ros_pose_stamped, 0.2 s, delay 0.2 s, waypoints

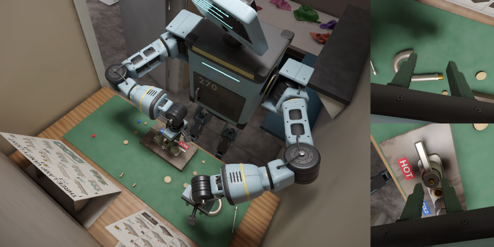R 325 -58 137, 1 1 -100, 100 -9 1, 30. L 522 186 144, 1 0 -100, 4 -100 0, 50. Base. Camera 785 244 1058, -51 -29 -81, -57 82 7
right_pose: {position: {x: 0.3251, y: -0.0583, z: 0.1370}, orientation: {x: 0.738, y: 0.675, z: 0.005, w: 0.001}}
right_gripper: {position: 0.0297}
left_pose: {position: {x: 0.5221, y: 0.1862, z: 0.1436}, orientation: {x: 1.000, y: 0.021, z: 0.003, w: 0.002}}
left_gripper: {position: 0.0496}
base: {forward: 0.0000, left: 0.0000, turn_left: 0.000}

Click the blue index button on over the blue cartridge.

right_pose: {position: {x: 0.3039, y: -0.1852, z: 0.1505}, orientation: {x: 0.738, y: 0.675, z: 0.003, w: 0.001}}
left_pose: {position: {x: 0.5218, y: 0.1859, z: 0.1430}, orientation: {x: 1.000, y: 0.021, z: 0.002, w: 0.002}}
base: {forward: -0.0005, left: -0.0008, turn_left: 0.000}
